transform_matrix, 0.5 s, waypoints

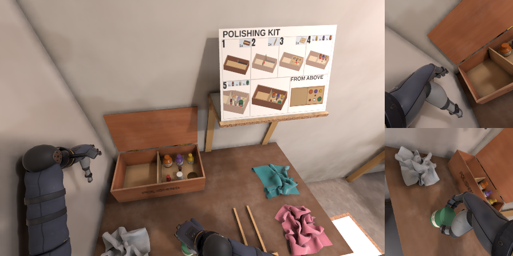R 250 -19 115, -6 -4 -100, 79 61 -7, 45, tips 15 16 124, 25 76 125, 7 77 125, -10 42 56, -22 41 51. L 528 306 278, 0 0 -100, -100 0 0, 96, tips 15 12 123, 21 -106 124, 4 -106 125, -13 -107 122, -28 -104 102. Base. Head -10 44. Camera 131 -14 809, 71 -12 -70, -17 -99 0
right matrix: -0.611 0.789 -0.057 0.250 0.791 0.610 -0.043 -0.019 0.001 -0.071 -0.997 0.115; gripper: 0.045; thumb: 0.015 0.016 0.124; index: 0.025 0.076 0.125; middle: 0.007 0.077 0.125; ring: -0.010 0.042 0.056; little: -0.022 0.041 0.051
left matrix: 0.000 -1.000 0.000 0.528 -1.000 0.000 0.000 0.306 0.000 0.000 -1.000 0.278; gripper: 0.096; thumb: 0.015 0.012 0.123; index: 0.021 -0.106 0.124; middle: 0.004 -0.106 0.125; ring: -0.013 -0.107 0.122; little: -0.028 -0.104 0.102
base: 0.000 0.000 0.000
head: -0.166 0.770

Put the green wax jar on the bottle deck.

right matrix: -0.518 0.853 -0.061 0.316 0.855 0.517 -0.035 -0.040 0.002 -0.070 -0.998 0.161; gripper: 0.031; thumb: 0.017 0.043 0.118; index: 0.023 0.063 0.123; middle: 0.006 0.064 0.122; ring: -0.010 0.043 0.056; little: -0.021 0.041 0.051
